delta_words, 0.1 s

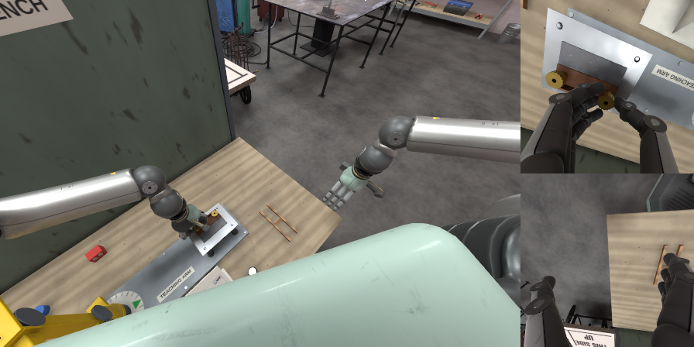R 313 620 354, 3 99 17, -70 14 -70, 126, tips 0 -86 138, 23 85 140, 0 85 140, -23 84 140. L -239 691 230, 3 100 5, -48 6 -87, 20, tips 0 18 145, 23 -13 146, 0 -20 147, -23 -13 146. Base. Camera 835, 0 83 56, 100 0 0

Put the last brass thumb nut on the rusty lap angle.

R right 0t500500500i500500500m500500500r500501500 L down 4 tipaway 0 close 16t500494498i500500500m500509497r500501500 B500500500
